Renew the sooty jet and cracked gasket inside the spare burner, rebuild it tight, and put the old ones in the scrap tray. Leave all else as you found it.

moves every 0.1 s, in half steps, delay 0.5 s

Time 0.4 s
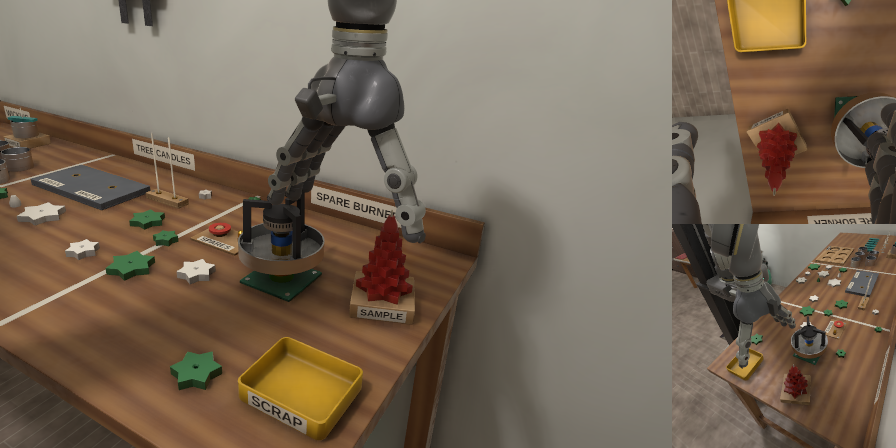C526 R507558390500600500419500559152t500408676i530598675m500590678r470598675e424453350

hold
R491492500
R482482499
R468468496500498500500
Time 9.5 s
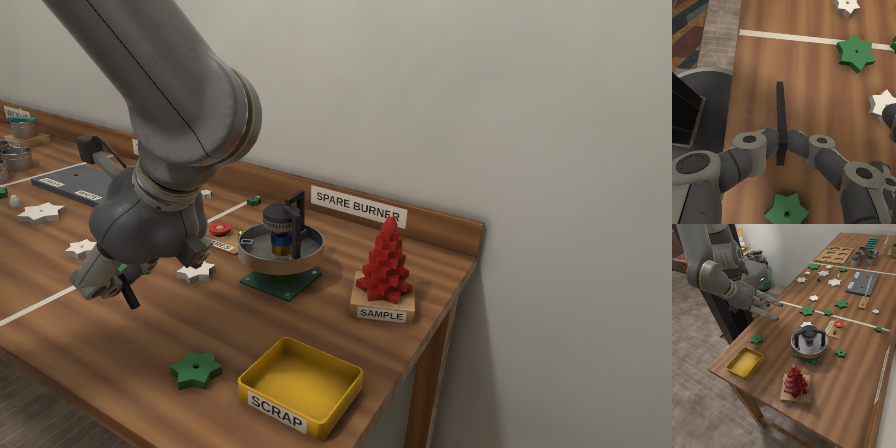C526 R440581373451580536551493586001t500485675i530595676m500510677r470595676e410447336

hold
hold
hold
R498502499t500514494m500479490
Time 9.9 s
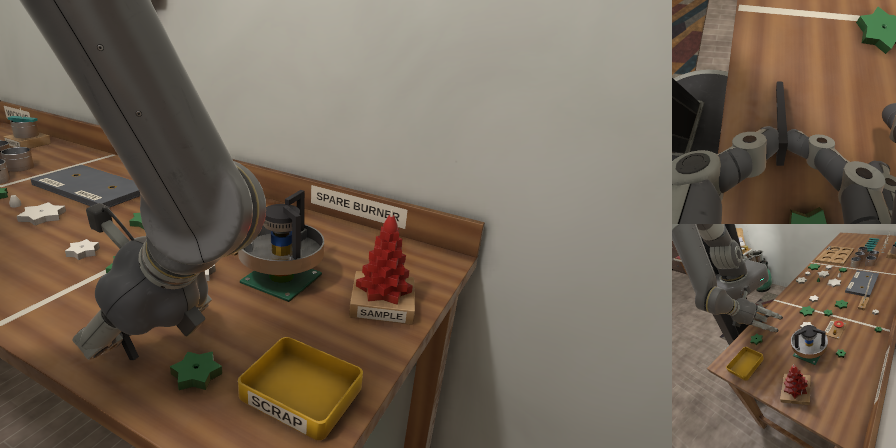C526 R439598371449578537552494585001t500485675i530595676m500510677r470595676e430456332

R498504499t500503499m500495498
R498502499t500499500m500501500
Rt500497500m500502500
R497500501t500496500m500502500
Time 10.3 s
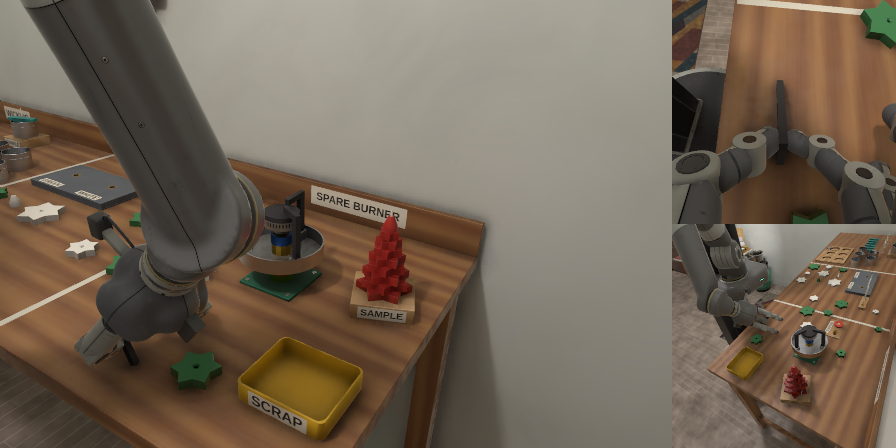C526 R439598371450578537552494585001t500485675i530595676m500510677r470595676e431456332

R498494499t500495500i500504498m500506500r500504498
R498482499t500492500i500515492m500509500r500515492
R498466499t500495501i500520488r500520488
R497438501i500519488r500519488
R501414503501504498500t500499501i500515489m500502501r500515489
R510402515497512494500t500499500
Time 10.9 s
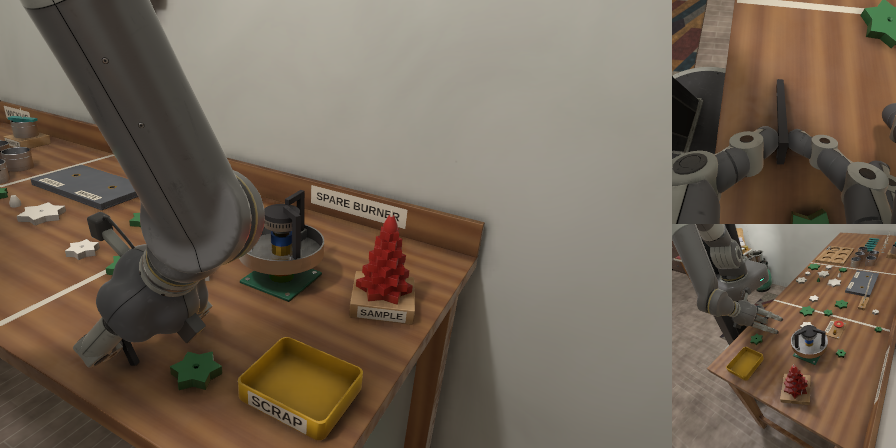C526 R439598371450578537552494585007t500482675i530595676m500513677r470595676e431456332

R520400530491522488500i500506495r500506495
R532414550485534482500
R544432565480546478500
R547454567478548478500i500501499r500501499
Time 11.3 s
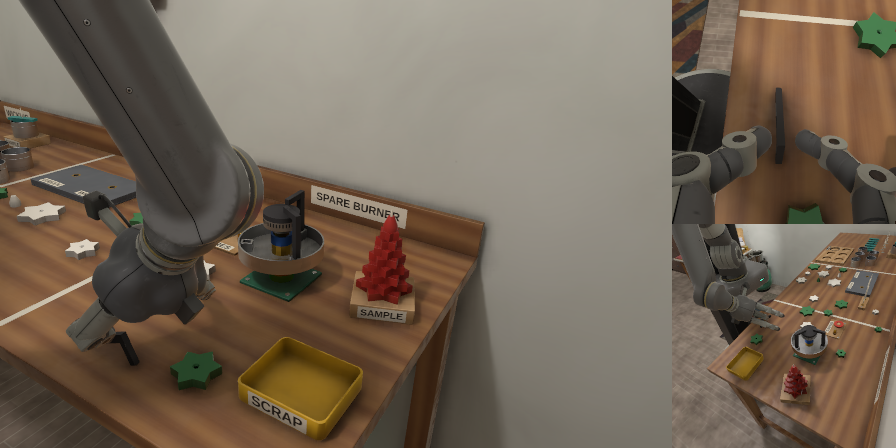C526 R439590371450578537552493585022t500476676i530614665m500521677r470614665e422452333

R541476557477540483500
R536490550481536485500
R535496549481536485500
R534496551480534487500
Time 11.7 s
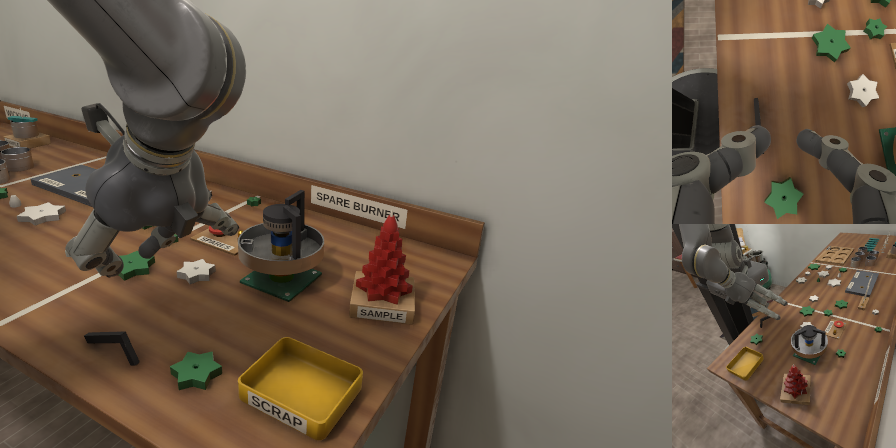C526 R444570378465586538565493576023t500475676i530623658m500522678r470623658e396445337

R535496549479534488500
R536500547480532491500
R534500546479532493500
R533500548479532493500
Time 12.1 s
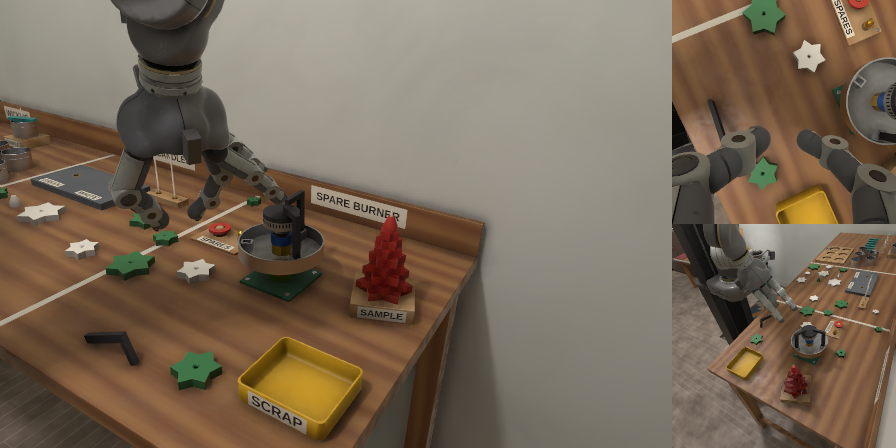C526 R455563391488595530585494552023t500475676i530624657m500522678r470624657e385444340

R534500551478534495500e594518520
R541500555475538495500
R549500559471542498500
R547502563469542499500
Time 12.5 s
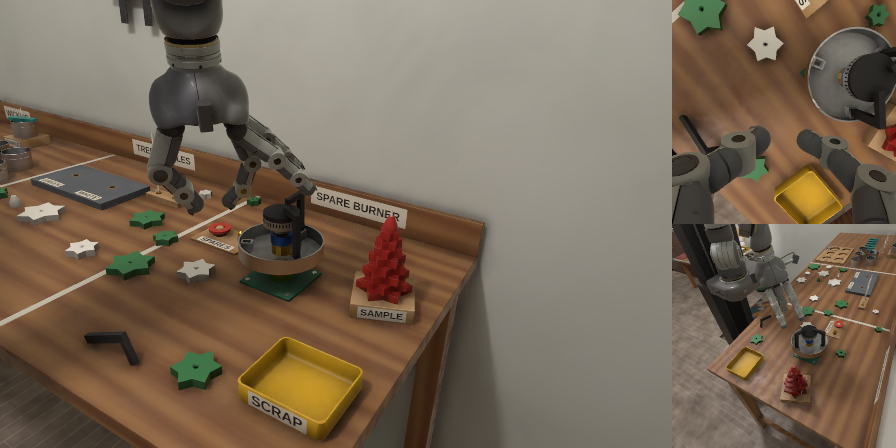C526 R463562402502599515595494530023t500475676i530624657m500522678r470624657e391444341

R545502559470540501500
R540502552475536504500
R540504547476534505500
R538504546476532507500
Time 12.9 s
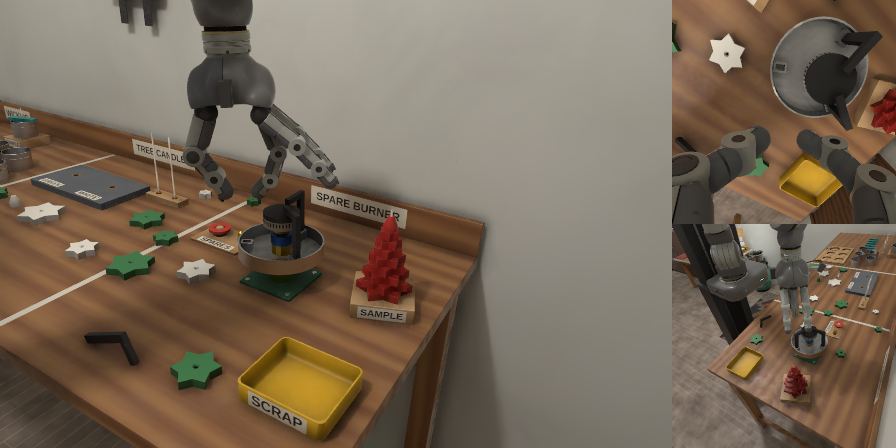C526 R471562413507600495600493504023t500475676i530624657m500522678r470624657e411448347

R533504543477530508500
R525504532483524506500
R512502516491512504500
R503506504499504502500
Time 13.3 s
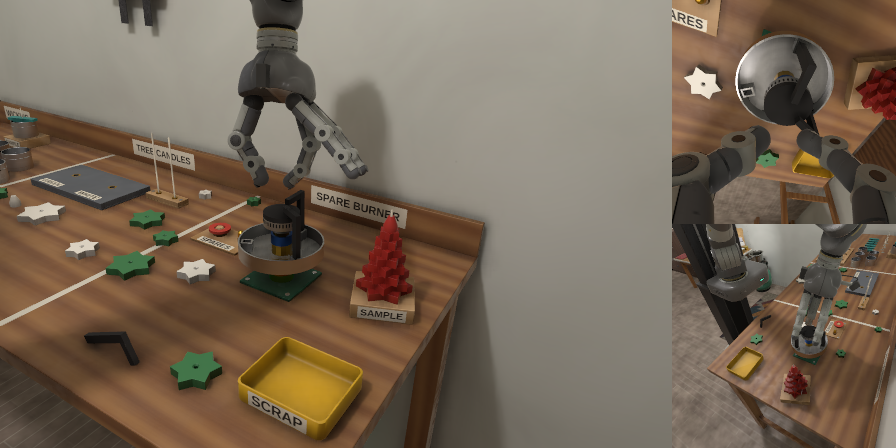C526 R482562426500596472597493475023t500475676i530624657m500522678r470624657e432462365

R498516499
R497520496
R498514499
R498504499
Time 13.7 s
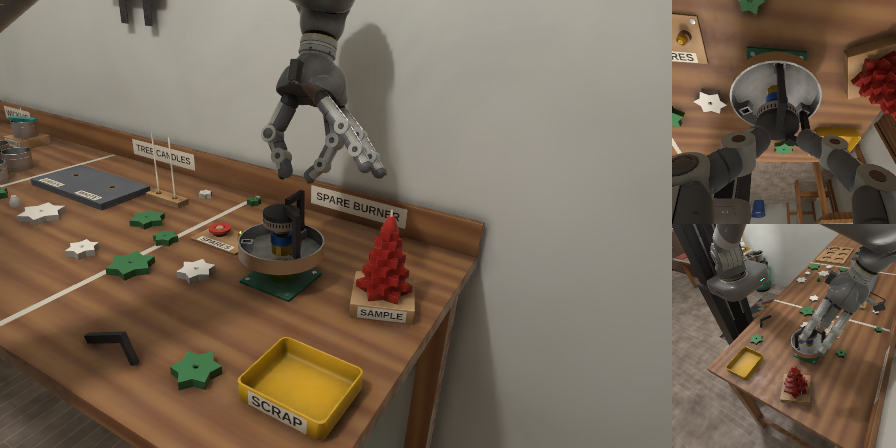C526 R489563435487590458589492455023t500475676i530624657m500522678r470624657e442480384

hold
hold
R498514499e511512501
R500528500e514518503
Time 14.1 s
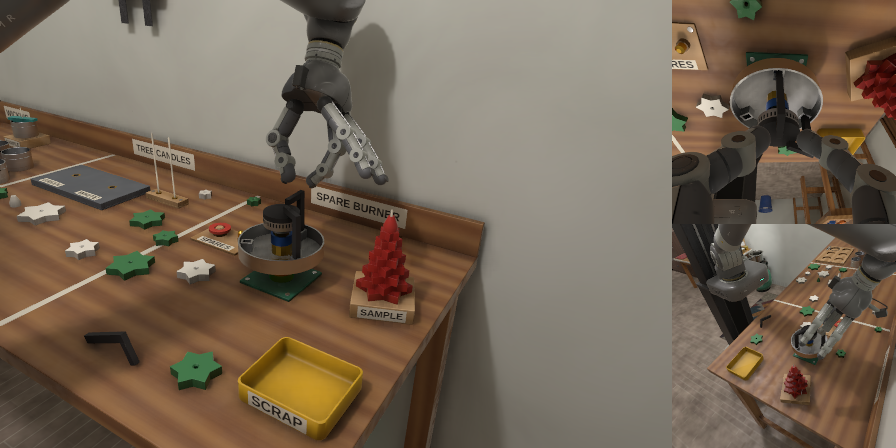C526 R490566436486590458588492453023t500475676i530624657m500522678r470624657e443482385

R500534500e510518506
R498526499e509512505
R497514498
hold
hold
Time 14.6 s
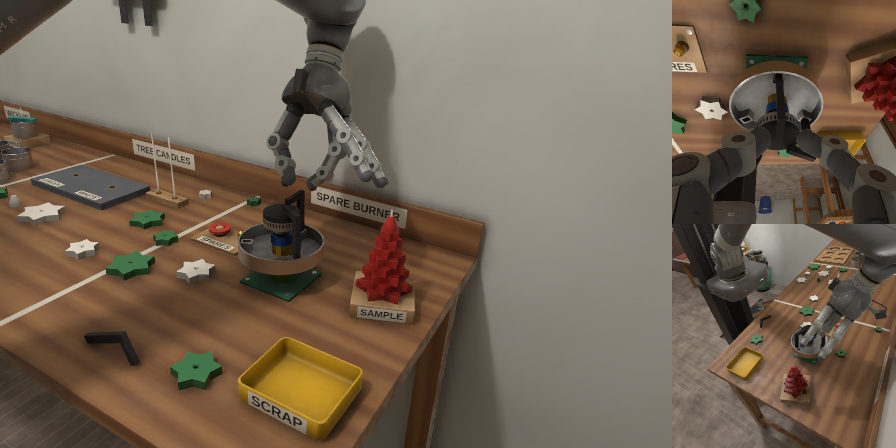C526 R490567436486590458588492453023t500475676i530624657m500522678r470624657e444483385

hold
Rt500504500m500494500
hold
Rt500504500m500494499
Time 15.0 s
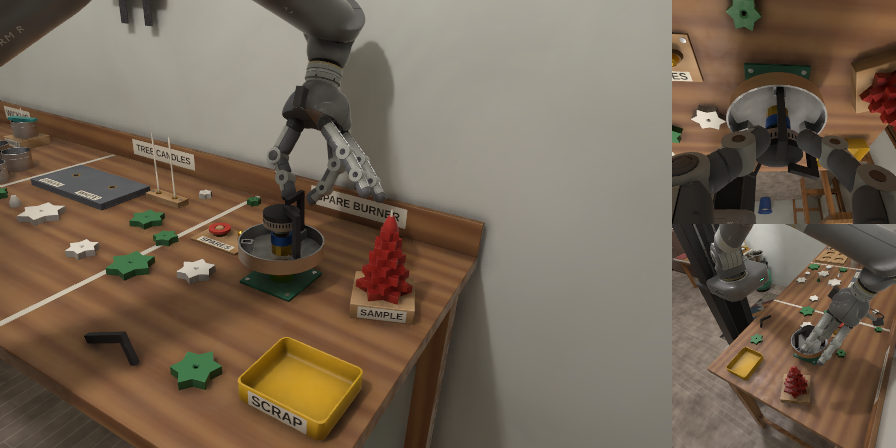C526 R490573436486590458588492453023t500475676i530624657m500522678r470624657e446485386

Rt500504500m500494499
Rt500504500m500495500
Rt500504500m500496500
Rt500504500m500496500
Rt500504500m500495500
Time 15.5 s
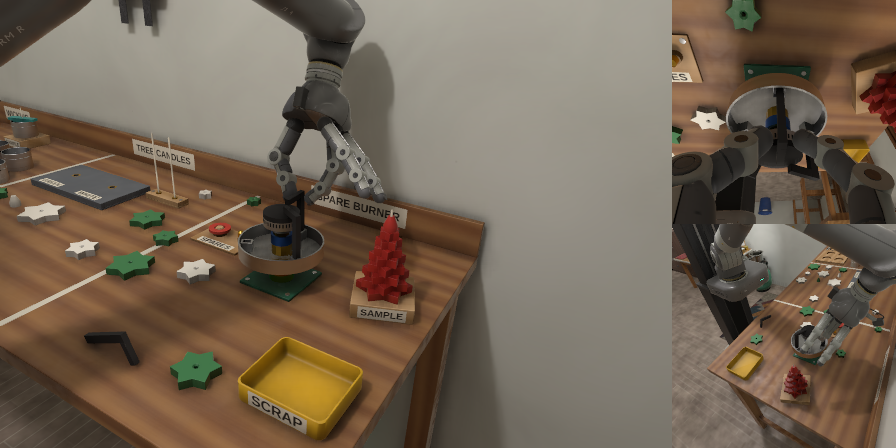C526 R490573436486590458588492453016t500478676i530624657m500517678r470624657e446485385

Rt500503499m500494498
Rt500511495i500496504m500481491r500496504
Rt500519490i500493506m500470482r500493506
Rt500522489i500493506m500467480r500493506
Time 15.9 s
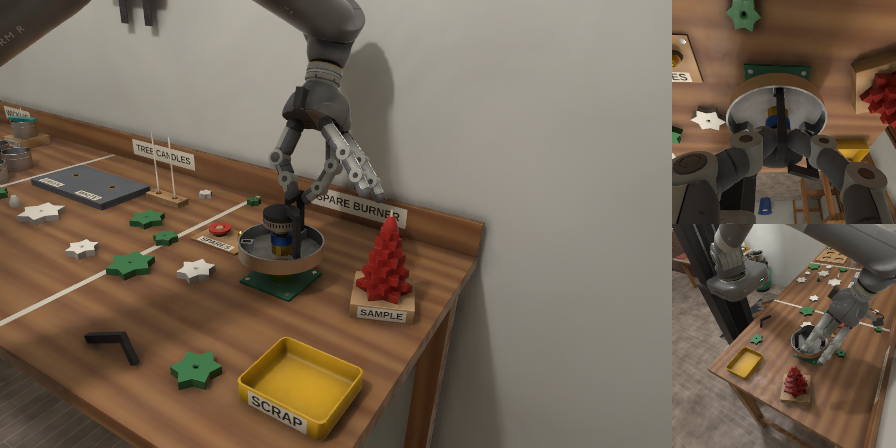C526 R490573436486590458588492453006t500482676i530624657m500512678r470624657e446485385

R498494499i500492506m500467481r500492506
R498484499i500492506r500492506
R497472498i500492506r500492506
R497466498i500492505r500492505
R498468499i500492505r500492505
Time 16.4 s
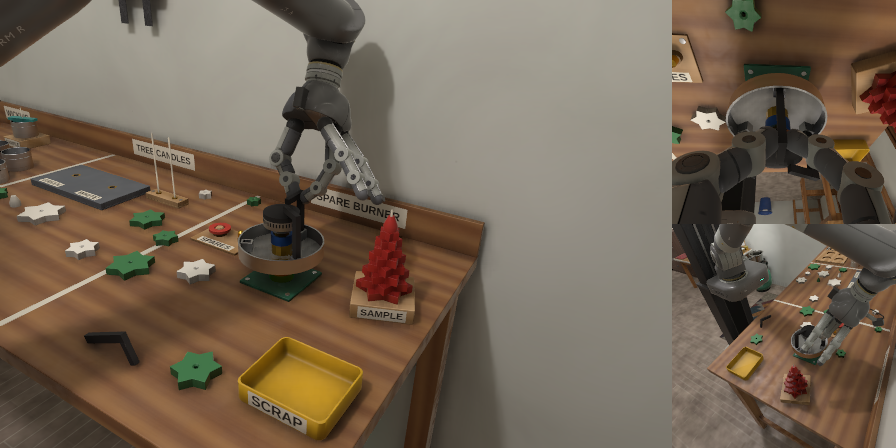C526 R490573436486590458588492453001t500485675i530620661m500510677r470620661e446485385

R496472503501498498500i500492505r500492505
R489480512510492494500i500492505r500492505
R478490527526486487500
R470496538537482484500e478442440
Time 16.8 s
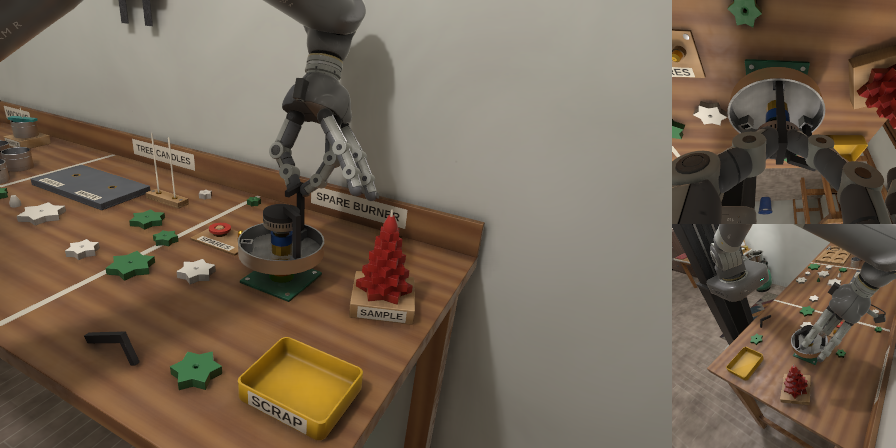C526 R490569436486590458588492453001t500485675i530611668m500509677r470611668e445484385

R465496547545478481500e481442428
R465498551549476482500e476444427
R462500552550476484500e473450433
R462506552551478487500e478460437
